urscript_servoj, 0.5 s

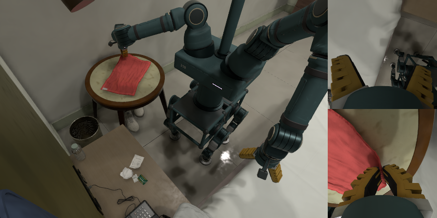R joints 40 93 -86 84 -76 -69 72, 153 -687 566, 0 1 -100, -32 -95 0, 3. L joints 19 29 -19 115 -17 27 -20, 420 430 781, 0 0 -100, 0 -100 0, 87. Torso joints 8. Camera 877 382 1455, -47 -43 -77, -69 72 2
servoj([0.7037, 1.6280, -1.4928, 1.4669, -1.3183, -1.2053, 1.2523]) # right
rq_move(246) # right
servoj([0.3306, 0.5024, -0.3256, 2.0114, -0.2954, 0.4664, -0.3501]) # left
rq_move(1) # left
set_torso([0.008])

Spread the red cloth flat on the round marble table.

servoj([0.8374, 1.6836, -1.4793, 1.2388, -1.3044, -1.1475, 1.3345]) # right
rq_move(132) # right
servoj([0.3292, 0.5016, -0.3265, 2.0119, -0.2962, 0.4665, -0.3490]) # left
